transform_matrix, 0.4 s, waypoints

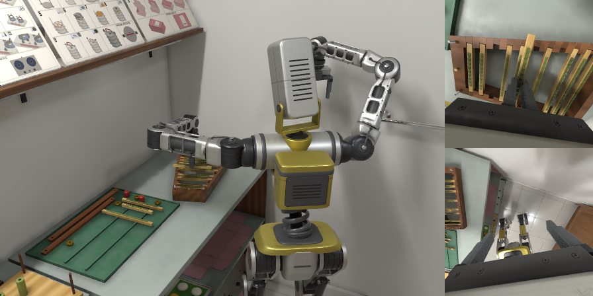R 376 -148 434, 0 0 -100, 0 -100 0, 110. L 458 365 97, 0 0 -100, 97 -22 0, 11. Base. Camera -1227 342 960, 90 -6 -42, -7 -100 -1
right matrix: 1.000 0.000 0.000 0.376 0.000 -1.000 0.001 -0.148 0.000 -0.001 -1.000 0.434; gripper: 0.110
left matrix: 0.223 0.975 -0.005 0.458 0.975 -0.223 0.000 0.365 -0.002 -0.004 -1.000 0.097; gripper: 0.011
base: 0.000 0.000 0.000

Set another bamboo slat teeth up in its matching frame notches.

right matrix: 1.000 0.000 0.000 0.376 0.000 -1.000 0.001 -0.147 0.000 -0.001 -1.000 0.433
left matrix: 0.215 0.977 0.002 0.477 0.977 -0.215 -0.001 0.346 0.000 0.002 -1.000 0.068; gripper: 0.000
